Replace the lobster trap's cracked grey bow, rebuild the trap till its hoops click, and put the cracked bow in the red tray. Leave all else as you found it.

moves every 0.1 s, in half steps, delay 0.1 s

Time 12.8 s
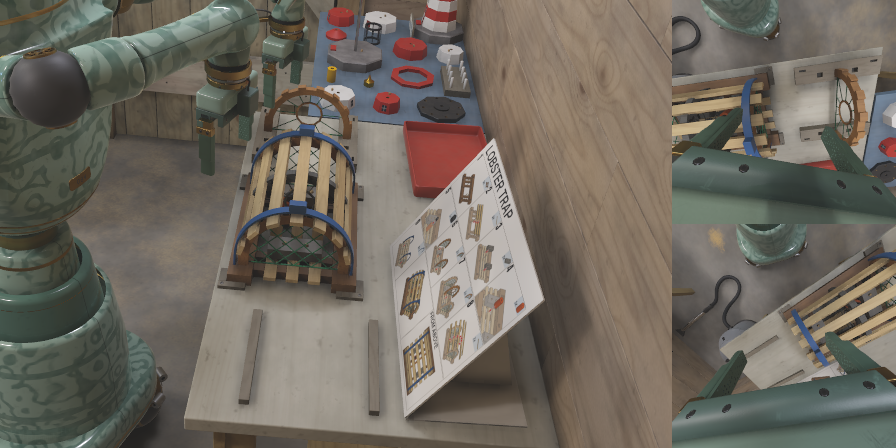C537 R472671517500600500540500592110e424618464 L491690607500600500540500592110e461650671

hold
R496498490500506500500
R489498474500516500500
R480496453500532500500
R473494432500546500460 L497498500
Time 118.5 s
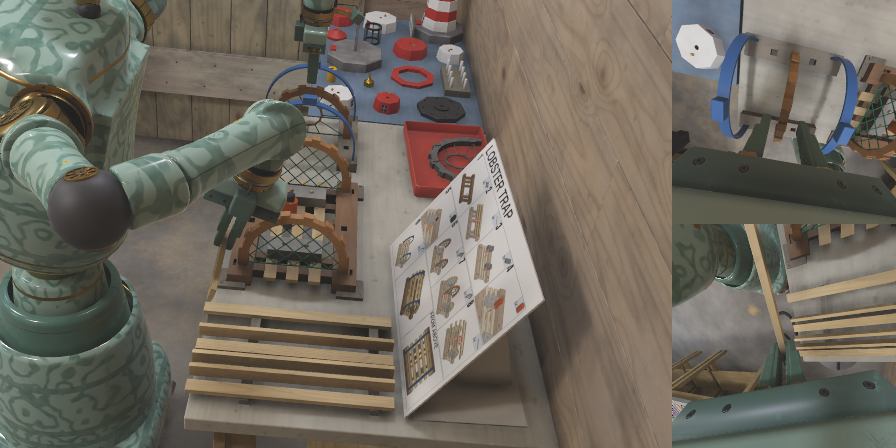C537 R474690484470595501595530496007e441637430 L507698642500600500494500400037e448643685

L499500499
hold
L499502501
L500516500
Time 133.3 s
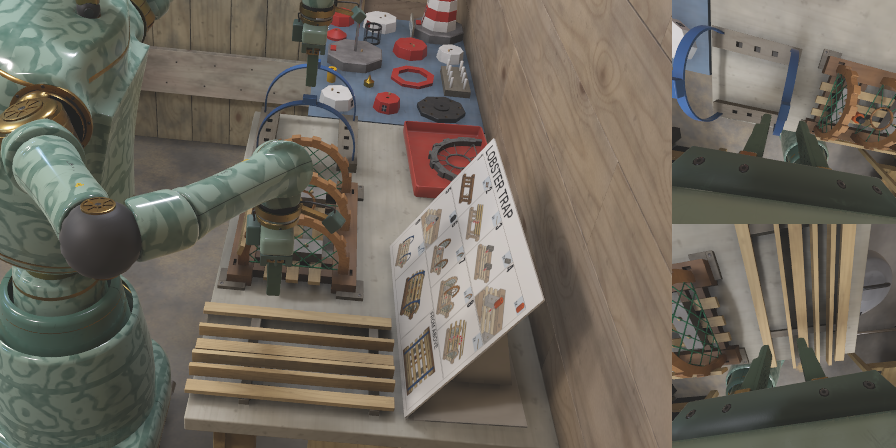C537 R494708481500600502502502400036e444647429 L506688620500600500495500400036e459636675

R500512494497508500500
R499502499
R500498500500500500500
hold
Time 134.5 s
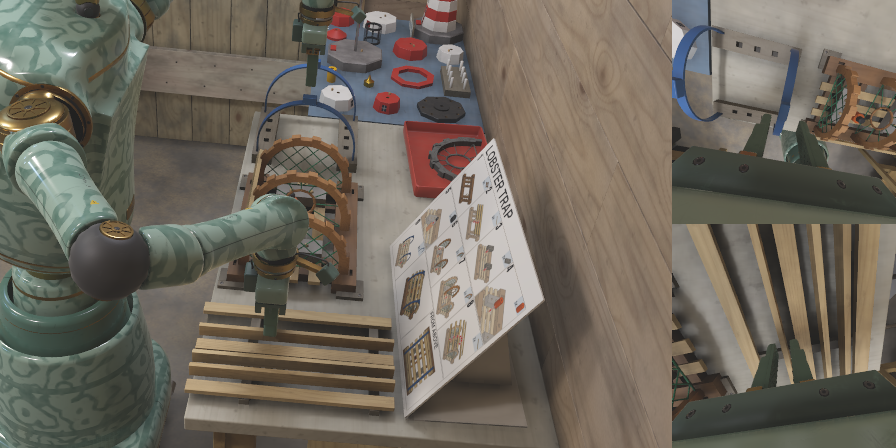C537 R494730480500600501496501400018e446655429 L506688620500600500495500400036e459635675

R500516500
hold
hold
hold
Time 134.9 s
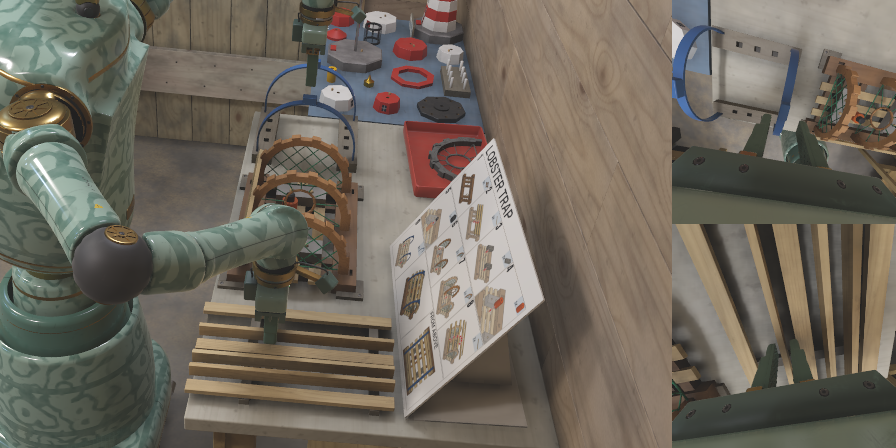C537 R494733480501600501496501400018e446657429 L506688620500600500495500400036e459635675

R499498501500500500482
hold
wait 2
R499488499
R499466499
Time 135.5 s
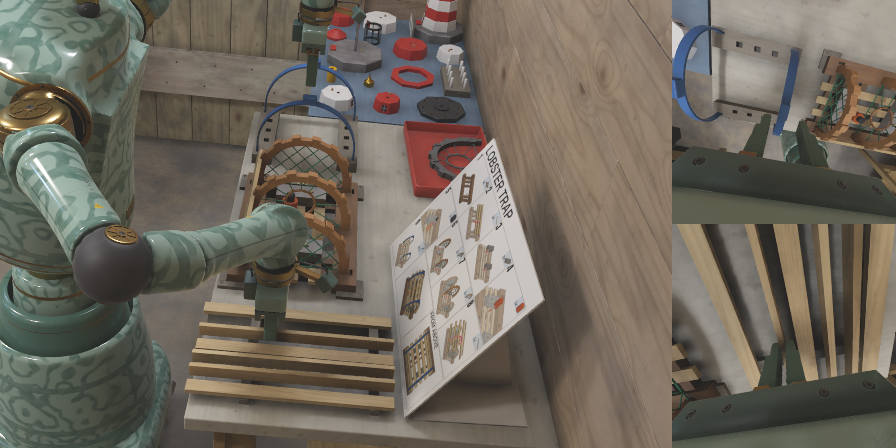C537 R494733480501600501496501400007e446657430 L506688620500600500495500400036e459635675

R500438500
R500414500
R500398500
R499392501e493454501
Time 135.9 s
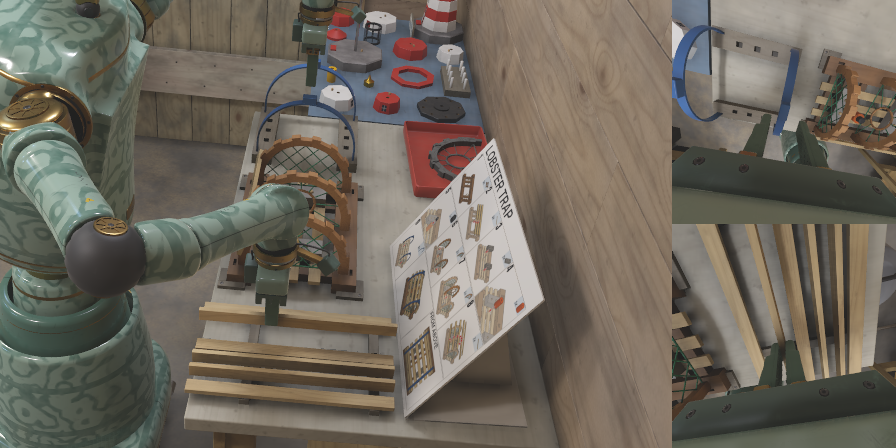C537 R494722480501600501496501400007e444652429 L506688620500600500495500400036e459635675

R500392500e491448503
R500394500e496456504
R500404500e496462507 L500496500500500500500
R497430500e498470507
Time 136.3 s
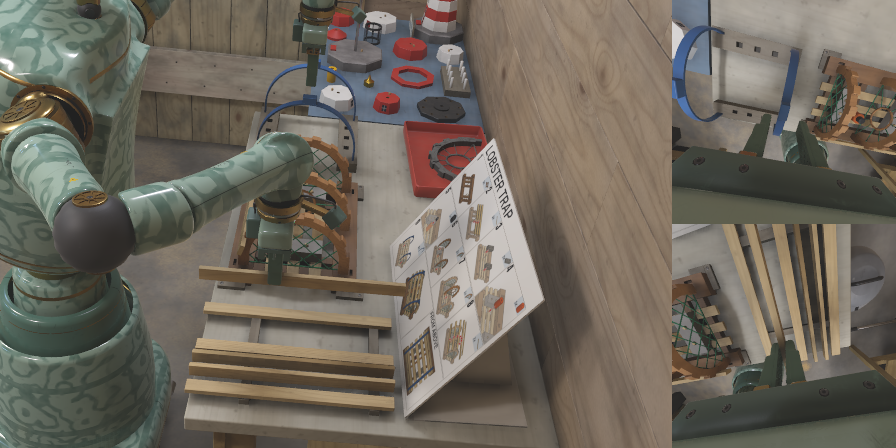C537 R494699480501600501496501400007e442643429 L506687620500600500495500400036e459635675

R500456500
R500480500
hold
hold
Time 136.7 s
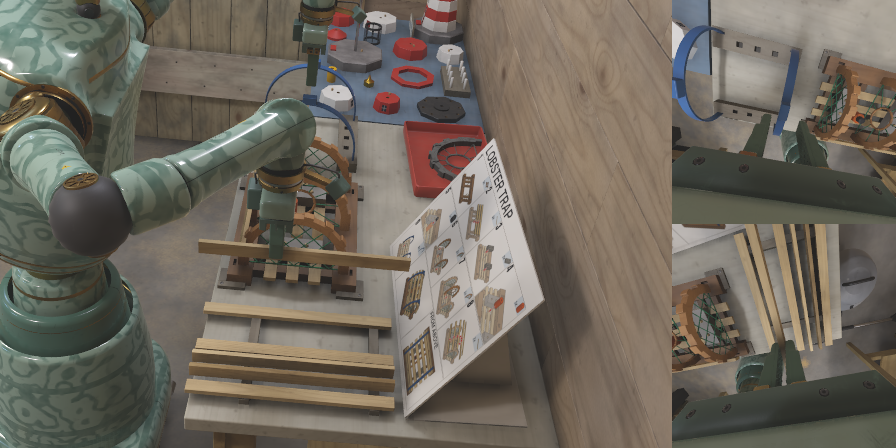C537 R494689480501600501496501400007e442639430 L506687620500600500495500400036e459635675

R504498507499490499500
R507498516497478500500
R511498523497470500500
R514500529497466500500
